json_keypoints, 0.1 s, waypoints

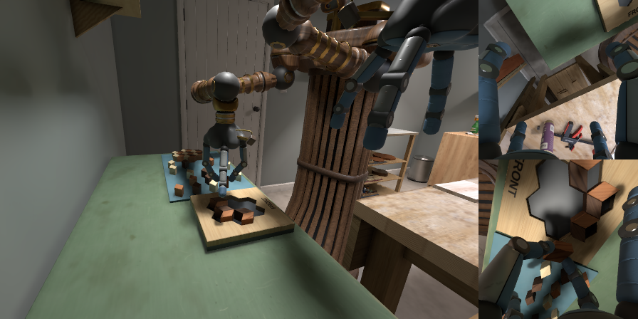R 650 71 105, -1 -1 -100, 82 -57 -1, 26, tips 0 -23 179, 136 0 166, 0 23 180, -135 0 167. L 633 529 334, 0 0 -100, 0 -100 0, 195, tips 0 110 179, 110 0 179, 0 -110 179, -110 0 179. Base. Camera 1018 635 377, -58 -76 -30, -80 59 4
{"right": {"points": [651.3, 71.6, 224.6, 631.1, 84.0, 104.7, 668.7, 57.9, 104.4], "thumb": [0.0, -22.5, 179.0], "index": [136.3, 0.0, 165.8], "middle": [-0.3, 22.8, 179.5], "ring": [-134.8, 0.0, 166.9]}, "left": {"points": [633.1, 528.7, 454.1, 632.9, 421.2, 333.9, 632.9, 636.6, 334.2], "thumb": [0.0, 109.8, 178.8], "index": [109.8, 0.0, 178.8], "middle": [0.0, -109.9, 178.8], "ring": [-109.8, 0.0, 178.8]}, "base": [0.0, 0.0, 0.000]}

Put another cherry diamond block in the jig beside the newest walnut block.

{"right": {"points": [653.6, 166.9, 214.4, 642.2, 177.4, 94.4, 664.4, 155.7, 94.4], "thumb": [0.0, -20.1, 178.0], "index": [142.2, 0.0, 160.7], "middle": [-0.3, 19.2, 178.0], "ring": [-140.7, 0.0, 161.6]}, "left": {"points": [633.2, 528.5, 454.1, 633.0, 421.0, 334.0, 633.1, 636.4, 334.2]}, "base": [0.5, 0.2, 0.000]}
